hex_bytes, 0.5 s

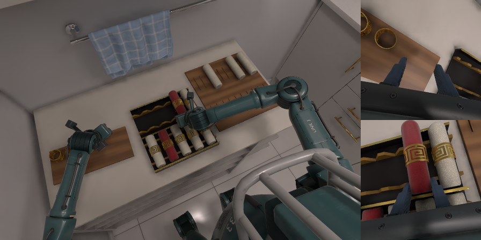R 18 832 436, -24 82 51, 91 0 42, 38. L -305 786 318, -8 89 46, 77 -23 60, 55. Base. Camera 893, 0 90 44, 100 0 0

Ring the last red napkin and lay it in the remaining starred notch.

7868038B7800800800C2197750792F9BEA9397D7FE800800800
